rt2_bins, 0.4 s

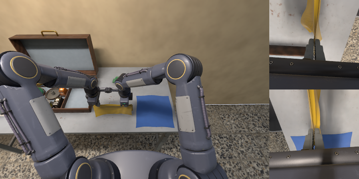R 461 58 118, 0 0 -100, 100 -1 0, 3. L 463 238 118, 0 0 -100, -100 2 0, 2. Base. Head 0 52. Camera 49 1 800, 62 0 -79, 0 -100 0

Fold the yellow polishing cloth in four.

0 125 128 139 128 128 128 252 125 128 139 128 128 128 255 128 128 128 128 128
